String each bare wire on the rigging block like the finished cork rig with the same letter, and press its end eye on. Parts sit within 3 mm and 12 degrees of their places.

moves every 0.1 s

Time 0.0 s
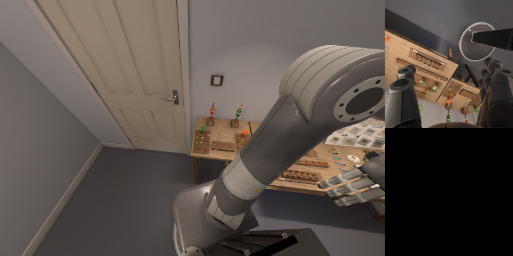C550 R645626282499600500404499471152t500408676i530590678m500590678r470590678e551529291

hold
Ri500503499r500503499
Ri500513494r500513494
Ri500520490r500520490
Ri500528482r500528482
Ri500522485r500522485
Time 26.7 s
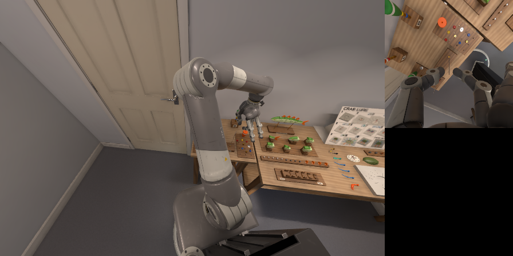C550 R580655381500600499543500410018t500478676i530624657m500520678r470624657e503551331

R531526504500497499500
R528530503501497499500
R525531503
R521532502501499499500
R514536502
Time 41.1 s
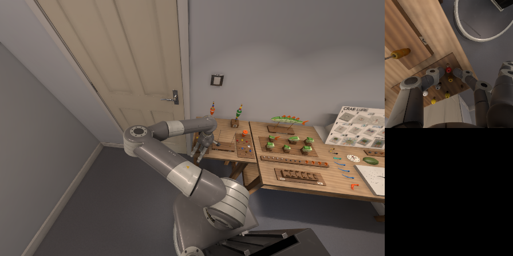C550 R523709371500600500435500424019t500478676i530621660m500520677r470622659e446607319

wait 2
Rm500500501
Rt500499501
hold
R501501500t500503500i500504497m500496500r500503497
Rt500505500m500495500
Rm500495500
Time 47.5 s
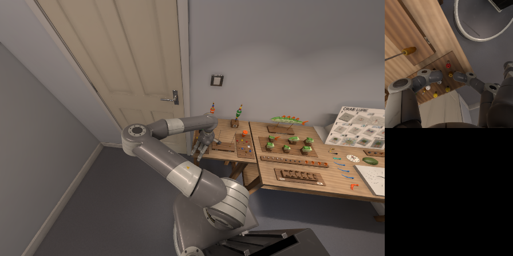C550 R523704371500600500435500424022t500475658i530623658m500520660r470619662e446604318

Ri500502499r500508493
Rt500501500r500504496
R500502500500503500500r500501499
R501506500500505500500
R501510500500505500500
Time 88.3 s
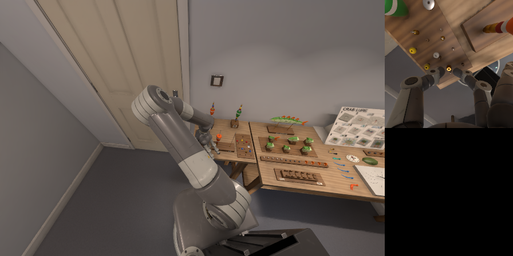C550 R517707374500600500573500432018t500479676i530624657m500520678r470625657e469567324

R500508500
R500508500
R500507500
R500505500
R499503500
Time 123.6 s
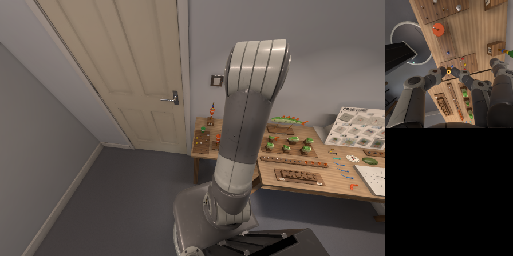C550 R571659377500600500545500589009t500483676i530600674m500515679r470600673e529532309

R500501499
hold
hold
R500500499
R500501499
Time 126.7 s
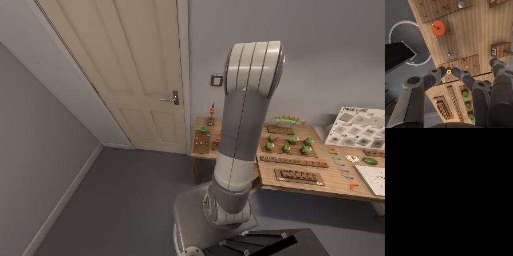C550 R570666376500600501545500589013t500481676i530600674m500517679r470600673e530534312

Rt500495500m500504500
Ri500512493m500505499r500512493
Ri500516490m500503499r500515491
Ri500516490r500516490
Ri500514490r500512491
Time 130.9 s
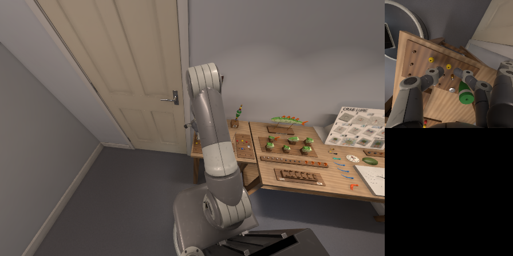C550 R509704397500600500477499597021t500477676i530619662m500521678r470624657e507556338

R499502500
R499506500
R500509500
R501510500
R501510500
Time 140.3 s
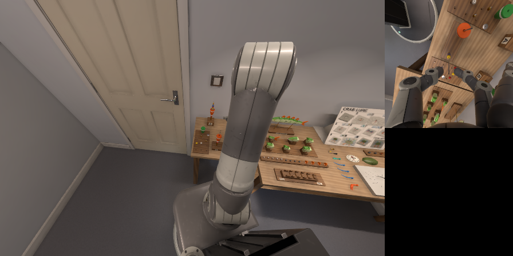C550 R570666376500600500477499597024t500475676i530625657m500522679r470624657e534533311

R500495500t500492500m500508499
R501487500t500487500m500513499
R497481502
R489478508500499500500
R480481514
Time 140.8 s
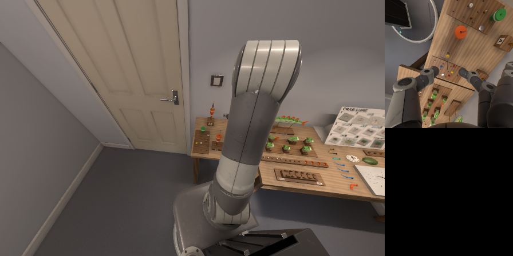C550 R568659378500600501476499597047t500464676i530624657m500534678r470625657e532532307

R473488520500498500500
R469494522
R467498523499498500500
R467500523500498500500e486506513
R467501523500498500500
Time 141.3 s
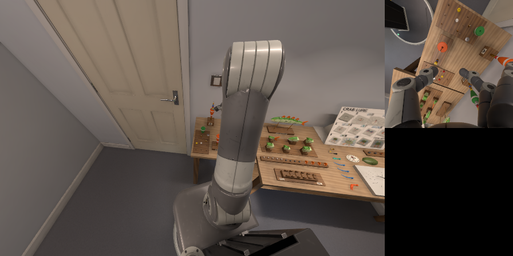C550 R552656389500600500473500596049t500463676i530624657m500535678r470625657e526533311

R467500522500498501500
R468500522500498501500
R470500523501498500500
R470501524501498500500
R471505522
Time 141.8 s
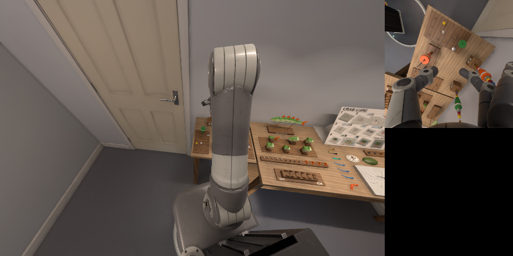C550 R534656402500600500470500595049t500463676i530624657m500535678r470625657e520538318

R474510519500499500500
R478519515
R484528510
R488535507
R490537507
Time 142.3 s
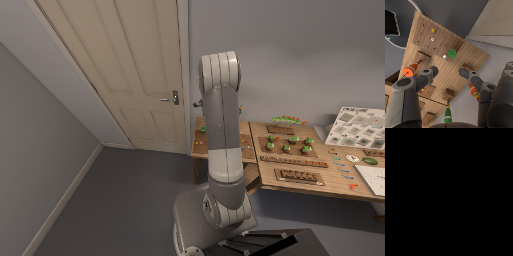C550 R523668410500600499469501595049t500463676i530624657m500535678r470625657e515545328

R492538506
R495538503
R499534501
R501526500
R501518499
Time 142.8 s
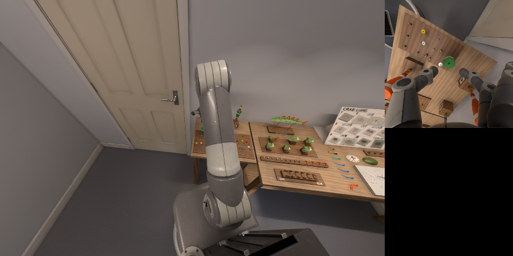C550 R521686411500600499469501595049t500463676i530624657m500535678r470625657e514554338

R500511499
R500506500
R500503500
R500502500
hold
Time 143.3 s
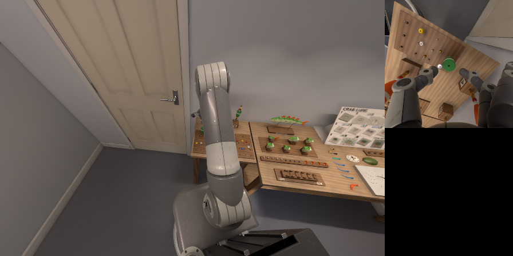C550 R521691411500600500469500595049t500463676i530624657m500535678r470625657e514555339

hold
hold
R499503500
R497508500
R497513501
R499515501
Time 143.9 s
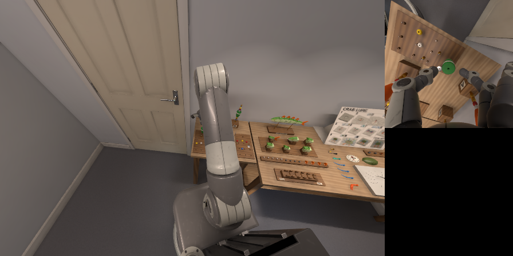C550 R520694412500600500469500595049t500463676i530624657m500535678r470625657e513557341

R501514500
R501513500
R500509500
R500505500
hold
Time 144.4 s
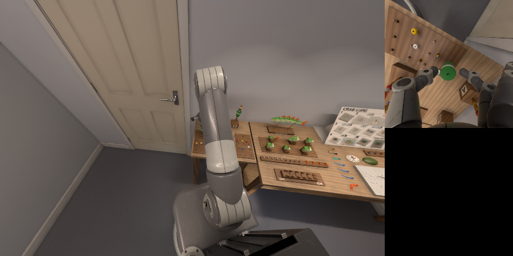C550 R520700412500600500469500595049t500463676i530624657m500535678r470625657e513561343

hold
R500500500
hold
Rt500504500m500497500
Rt500505500m500496500
Rt500505500m500496500
Rt500505500m500496500
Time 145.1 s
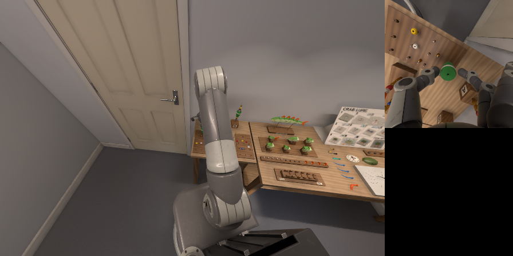C550 R520700412500600500469500595041t500467676i530624657m500532678r470625657e514561344

Rt500505500m500496500
Rt500505500m500496500
Rt500505500m500496500
Rt500501500m500496500
Rt500501500m500499500
Rt500504499i500498502m500494499r500496504
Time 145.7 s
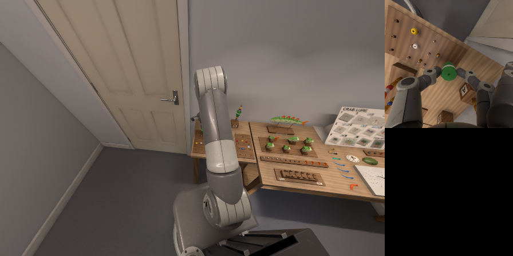C550 R520700412500600500469500595034t500471676i530624657m500528678r470625657e513561344

Rt500506498i500493506m500492498r500493506
Ri500491508r500493506
Rt500507498i500491507m500491497r500492506
Ri500491506r500492506
R500498500i500493505r500492506
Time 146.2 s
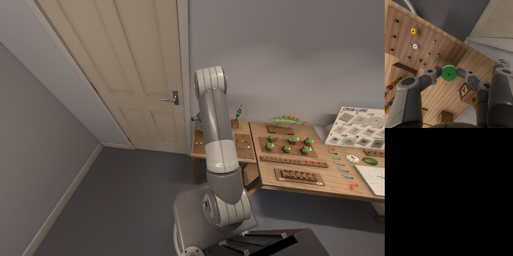C550 R520700412500600500469500595031t500472676i530609670m500527678r470614666e514561344

R500496500m500492498r500492505
R500493500i500501499r500492505
R500490500r500492505
R500486500r500492505
R500481500
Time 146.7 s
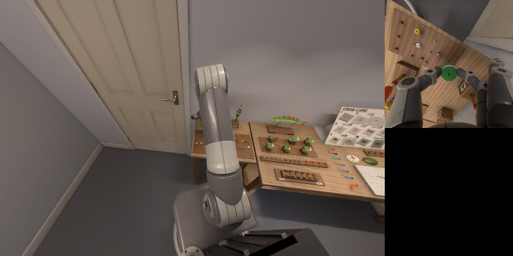C550 R520694412500600500469500595031t500472676i530603673m500527678r470602673e514558341

R499476500
R499472500
R501474499500499500500
R503477498
R507475495499499500500
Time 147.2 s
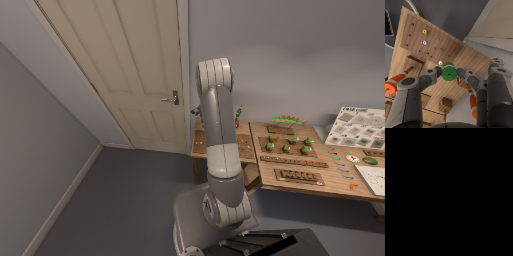C550 R521681411500600501468499595031t500472676i530603674m500527678r470600675e514551335

R510469492499498500500
R514467489500497500500
R516468488
R518470488499498500500
R518470488499498500500
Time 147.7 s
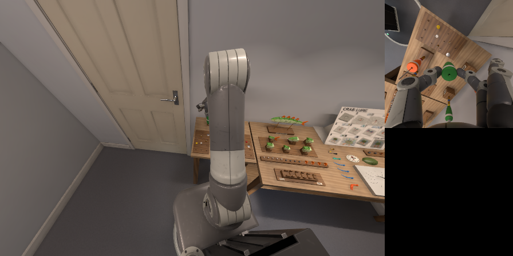C550 R529663405499600501463499593031t500472676i530603674m500527678r470600675e519541324

R517468488499498500500
R517467487499498500500
R521472486500497500500
R525478484500497500500
R527484481499497500500
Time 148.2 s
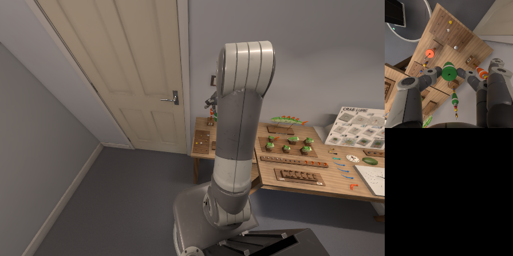C550 R541648397499600501459499591031t500472676i530603674m500527678r470600675e524534312

R527488481499497500500
R528494480499498500500
R530499480499498499500
R531500479499498499500
R531500479500498500500
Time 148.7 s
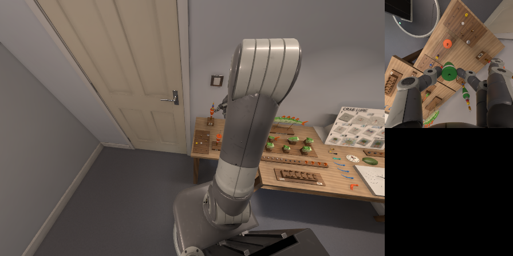C550 R557646385499600500455500589031t500472676i530603674m500527678r470600675e529530304

R531501478500498500500
R529503478
R523503483
R517503488500499500500
R510504494
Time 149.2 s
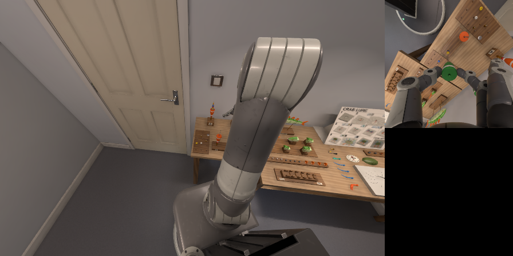C550 R570647376499600501452499588031t500472676i530603674m500527678r470600675e533529300

R504506498
R500506500
R499504500
R500503500
R500502500
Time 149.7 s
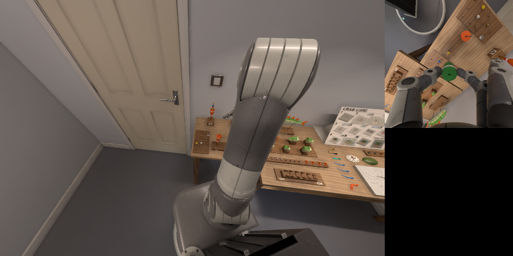C550 R570650376499600500452499588031t500472676i530603674m500527678r470600675e533529301

R500501501
hold
hold
hold
R500501499501500500500
R500503498502500501500
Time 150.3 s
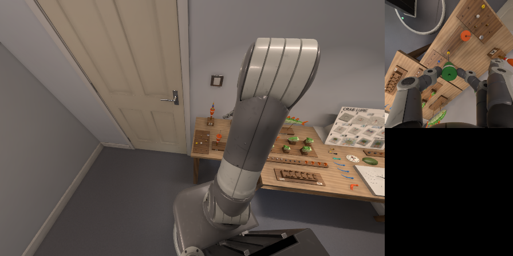C550 R570650376499600501452499588031t500472676i530603674m500527678r470600675e533529301

R500503498503500501500
hold
R500501500501500501500
hold
hold
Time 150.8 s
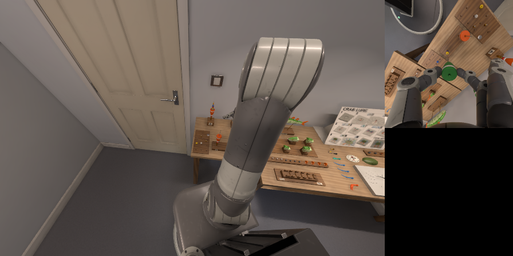C550 R570651376498600504452495588031t500472676i530603674m500527678r470600675e534529300

hold
R500501500i500505497m500491497
R501502500
R501502500
hold
R500502500
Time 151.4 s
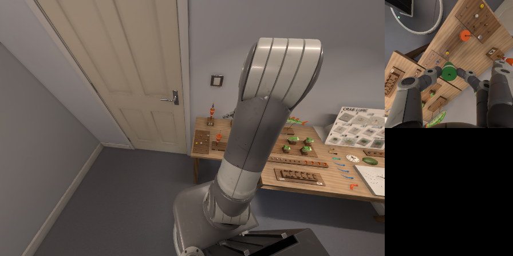C550 R571652376497600504452495588031t500472676i530607671m500527678r470600675e534529301

R500504500
R500505500
R500506500
R500507500
R500506500
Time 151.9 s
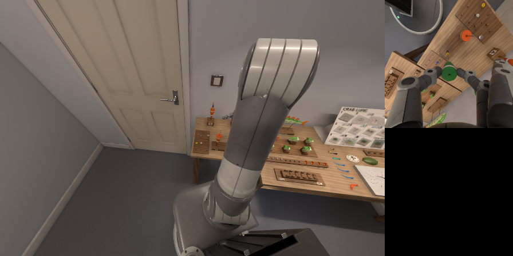C550 R571655376497600504452495588031t500472676i530607671m500527678r470600675e534530302

R500504500
hold
hold
hold
R500503500
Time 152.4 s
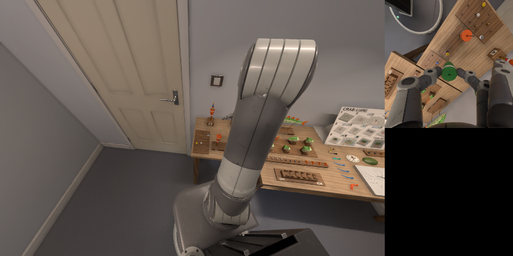C550 R571656376498600504452495588031t500472676i530607671m500527678r470600675e534530303

R500507500
R500511501
R500513501
R500514500e498503509
R500514499
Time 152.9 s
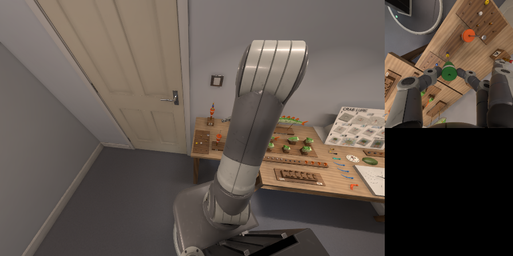C550 R571663376497600504452495588031t500472676i530607671m500527678r470600675e535532307

R500513500
R501512500
R500509499
R500507500
hold
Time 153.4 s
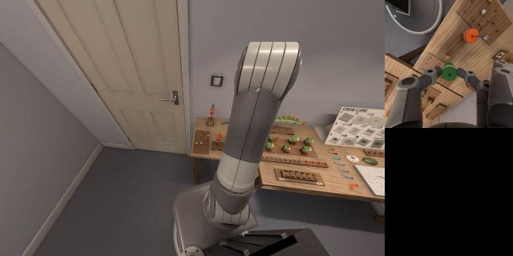C550 R571668376498600504452495588031t500472676i530607671m500527678r470600675e535533310

hold
hold
Rt500502500i500501499m500494499r500501499
Rt500485506i500505496m500509504r500508495
Rt500461507i500506496m500537506r500514491
Rt500444502i500514490m500554503r500516490
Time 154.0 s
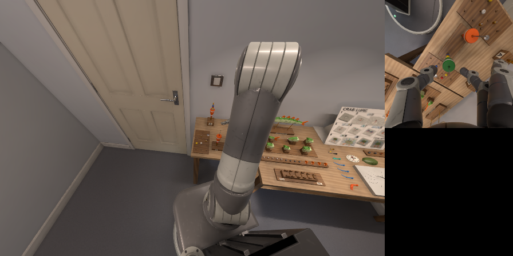C550 R571668376498600504452495588073t500451682i530609670m500547684r470609669e535533310

Rt500451497m500547498r500516489
Rt500468494i500508493m500529495r500513490
Rt500484494i500505496m500516495r500507494
Rt500490496i500505496r500504496
hold
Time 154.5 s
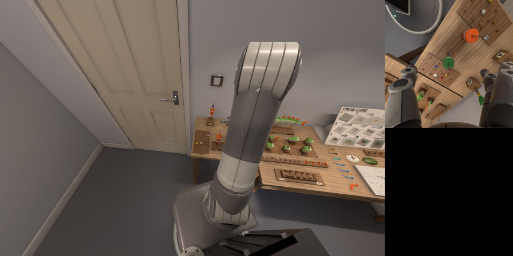C550 R571668376498600504452495588152t500409677i530620662m500590678r470624658e535533310

R500495500t500505498i500506494m500493499
R500487501t500511500m500489500
R497478503t500511500m500489500
R493472507t500510499i500504496m500489499
R485475513500499500500t500508499m500489499
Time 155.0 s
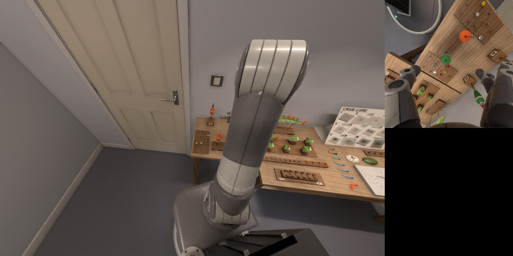C550 R569660378498600505452495588133t500420676i530619662m500576678r470624657e534531306

R475484520499498500500t500507500m500489500
R469493525499497500500t500506500m500488500
R468499526499497500500t500507500m500487500
R468501525500498500500t500507500m500488500
R468501526501498500500t500508499m500488500
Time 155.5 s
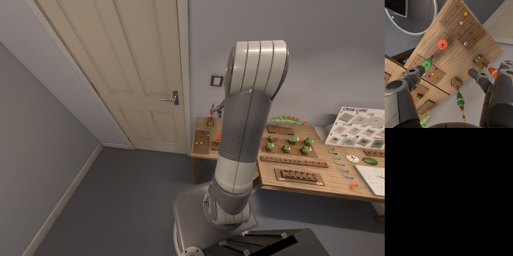C550 R554655390498600503449496586104t500430676i530619662m500558678r470624657e529533310

R470508524500498500500t500508499m500488498
R473520520500498500500t500509500m500488494
R476529518500498501500t500509500m500488489
R477530517501498501500t500510500m500487484
R478529516501498500500t500510500m500488488
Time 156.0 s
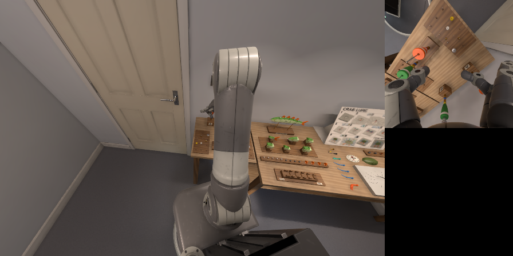C550 R537668402497600503445496584069t500443676i530619662m500535664r470624657e524540322

R479529516t500510499m500489493
R484532512501498500500t500512492m500492498
R492537505t500512488
R499540500t500512484
R501540500501499500500t500512488
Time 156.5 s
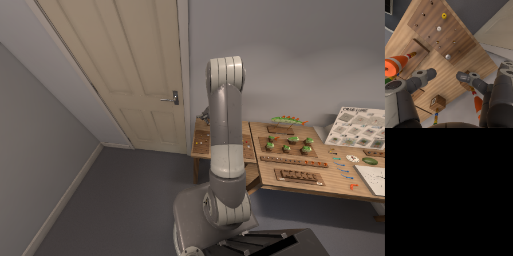C550 R532688406498600503444497582041t500462662i530619662m500526660r470625657e522549334

R501540500501498500500t500509493
R501541499t500507497e500521520
R502537498t500505500
R501528499t500498503i500504496m500492497r500498502
R500518500t500502501i500505496m500499500r500501500
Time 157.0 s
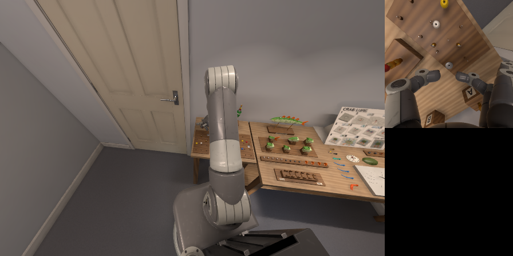C550 R532707406498600503442496582030t500469659i530619662m500522659r470624657e522560344

R499511500t500502500m500501501
R499506500
R500503500i500504496
R500502500m500501500
R500501500
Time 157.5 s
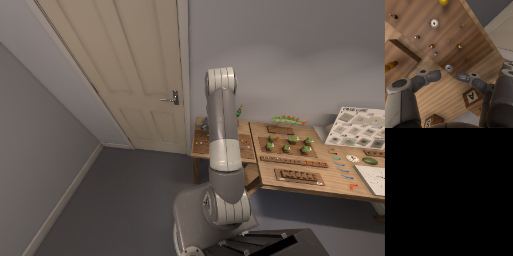C550 R532710406498600503442496582030t500472658i530621660m500525660r470624658e522562346

Ri500504496
Ri500503497
hold
R500501500t500502499m500497499r500501499
R499503500t500506498i500502499m500490496r500498501
R499506500t500502499i500504496m500496499r500501499
R499509501t500507497i500501499m500490495r500499501
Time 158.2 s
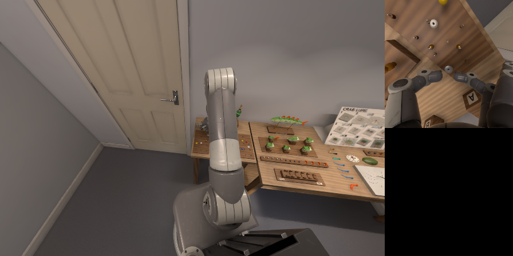C550 R532711406498600503442496582021t500475657i530621660m500519658r470620661e522563347

R499510500t500500501i500503497m500504502r500503497
R500508500r500504496
R500506500i500502498r500504496
R500504500r500503497
R500503499
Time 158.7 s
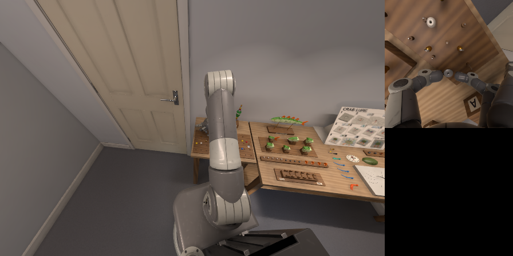C550 R532715406498600503442496582024t500475658i530624657m500523660r470620661e522566348

hold
R500500500r500503497
Rr500503497
hold
Rt500505500m500495500r500507494
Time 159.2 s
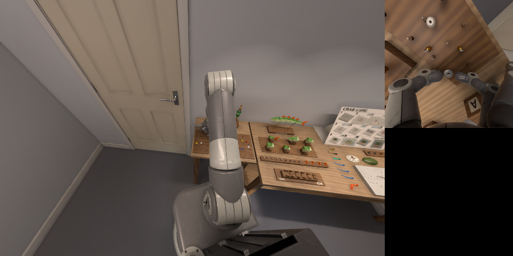C550 R532715406498600503442496582025t500475658i530624657m500523660r470618663e523566349

Rr500507494
hold
Rt500504500m500495500
Rm500495500
Rt500503500
Rt500500499i500499501m500498499
Rt500501498i500494505m500495497r500496504
